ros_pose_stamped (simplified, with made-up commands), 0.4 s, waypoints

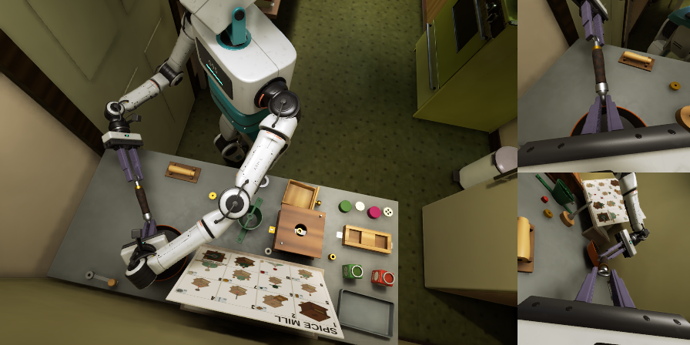R 540 56 958, 23 95 -23, 61 4 79, 30. L 579 224 915, -16 -66 -74, -97 24 0, 11. Base. Camera 408 559 1866, -25 -28 -93, -82 57 5
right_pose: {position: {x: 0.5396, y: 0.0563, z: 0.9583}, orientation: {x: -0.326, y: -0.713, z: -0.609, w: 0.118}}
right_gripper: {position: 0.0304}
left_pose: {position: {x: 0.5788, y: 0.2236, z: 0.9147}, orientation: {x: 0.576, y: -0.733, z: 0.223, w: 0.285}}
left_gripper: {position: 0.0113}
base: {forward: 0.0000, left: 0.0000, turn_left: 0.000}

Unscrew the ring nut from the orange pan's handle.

right_pose: {position: {x: 0.5381, y: 0.0522, z: 0.9593}, orientation: {x: -0.209, y: -0.756, z: -0.620, w: 0.018}}
right_gripper: {position: 0.0000}
left_pose: {position: {x: 0.5790, y: 0.2226, z: 0.9151}, orientation: {x: 0.580, y: -0.731, z: 0.221, w: 0.283}}
left_gripper: {position: 0.0002}
base: {forward: -0.0001, left: 0.0001, turn_left: 0.000}
